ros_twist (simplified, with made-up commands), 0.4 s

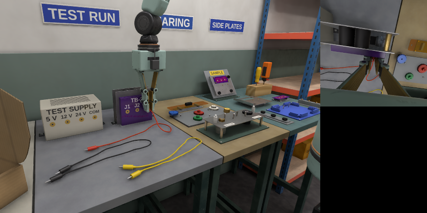R 461 -610 79, 0 0 -100, -100 -1 0, 11. Base. Camera 841 133 355, -48 -82 -31, -86 50 1

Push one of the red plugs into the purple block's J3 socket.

twist: {linear: {x: 0.001, y: 0.010, z: 0.000}, angular: {x: 0.01, y: 0.01, z: -0.01}}
gripper: {position: 0.023}
cmd_vel: {linear: {x: 0.000, y: 0.000}, angular: {z: -0.002}}
